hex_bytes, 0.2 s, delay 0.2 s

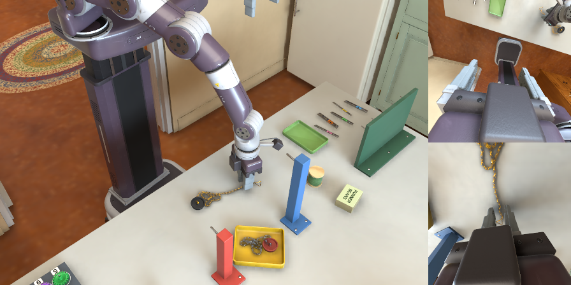R 77 1010 849, 0 100 -1, -41 1 91, 23. L 123 605 1137, 0 100 0, -69 0 -72, 94. Camera 1034, -1 71 71, 100 1 0

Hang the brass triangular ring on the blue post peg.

815801838800800800C0E800800800800800800000
